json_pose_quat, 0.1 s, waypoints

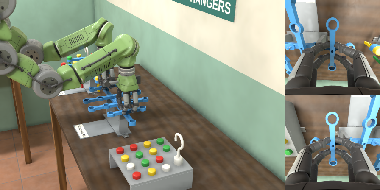R 497 -148 950, 0 0 -100, -2 100 0, 6, tips 19 -10 144, 18 12 145, -18 12 145, -18 -11 145. L 493 113 951, 0 -4 -100, -1 100 -4, 6, tips 19 10 144, 18 -12 145, -18 -12 145, -18 11 145. Base. Camera 76 -1335 1584, 34 84 -41, 93 -38 0
{"right": {"position": [0.497, -0.148, 0.950], "rotation": [0.002, 0.008, -1.000, -0.001], "gripper": 0.006, "thumb": [0.019, -0.010, 0.144], "index": [0.018, 0.012, 0.145], "middle": [-0.018, 0.012, 0.145], "ring": [-0.018, -0.011, 0.145]}, "left": {"position": [0.493, 0.113, 0.951], "rotation": [0.000, -0.003, 1.000, -0.019], "gripper": 0.006, "thumb": [0.019, 0.010, 0.144], "index": [0.018, -0.012, 0.145], "middle": [-0.018, -0.012, 0.145], "ring": [-0.018, 0.011, 0.145]}, "base": [0.000, 0.000, 0.000]}

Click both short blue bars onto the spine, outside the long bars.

{"right": {"position": [0.497, -0.148, 0.935], "rotation": [0.001, 0.001, -1.000, 0.001], "gripper": 0.000, "thumb": [0.019, 0.028, 0.115], "index": [0.018, -0.042, 0.091], "middle": [-0.018, -0.041, 0.093], "ring": [-0.018, 0.042, 0.093]}, "left": {"position": [0.493, 0.113, 0.936], "rotation": [0.001, -0.004, 1.000, -0.014], "gripper": 0.000, "thumb": [0.019, -0.028, 0.116], "index": [0.018, 0.042, 0.090], "middle": [-0.018, 0.042, 0.091], "ring": [-0.018, -0.042, 0.096]}}
